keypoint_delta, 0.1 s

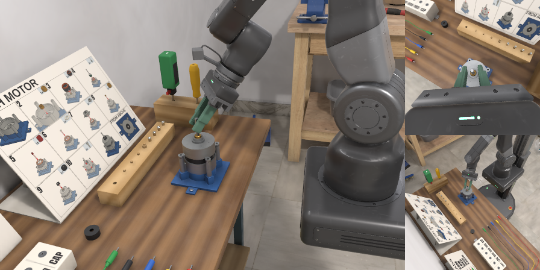R -44 430 756, -58 80 -14, -23 0 97, 24. Camera 579, -4 52 85, 100 7 0

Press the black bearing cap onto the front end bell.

R493469495500501498498500497
